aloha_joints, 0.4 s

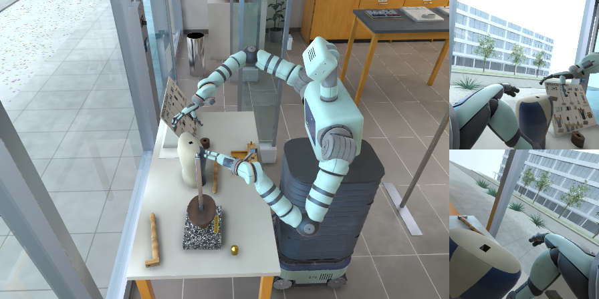R joints 107 59 -101 87 -90 26 -146, 647 -103 249, 4 38 -93, 94 30 16, 81, tips 13 -26 94, 18 105 94, 4 106 95. L joints 24 29 -6 125 69 -61 65, 497 96 242, 15 -86 -48, -96 -1 -28, 81, tips 12 27 93, 18 -105 94, 3 -106 95. Torso joints 206. Base. Camera 501 1137 1142, -1 -77 -64, -100 3 -1
[0.419, 0.512, -0.110, 2.189, 1.200, -1.064, 1.133, 1.00, 0.012, 0.027, 0.093, 0.018, -0.105, 0.094, 0.003, -0.106, 0.095, 1.873, 1.025, -1.769, 1.514, -1.570, 0.453, -2.541, 1.00, 0.013, -0.026, 0.094, 0.018, 0.105, 0.094, 0.004, 0.106, 0.095, 0.206, 0.000, 0.000, 0.000]

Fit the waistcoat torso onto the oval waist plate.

[0.314, 0.314, -0.107, 2.149, 0.875, -1.033, 1.269, 1.00, 0.012, 0.026, 0.093, 0.018, -0.105, 0.094, 0.003, -0.105, 0.095, 1.873, 1.025, -1.769, 1.513, -1.570, 0.453, -2.541, 1.00, 0.013, -0.026, 0.093, 0.018, 0.105, 0.094, 0.004, 0.106, 0.095, 0.206, 0.000, 0.000, 0.000]
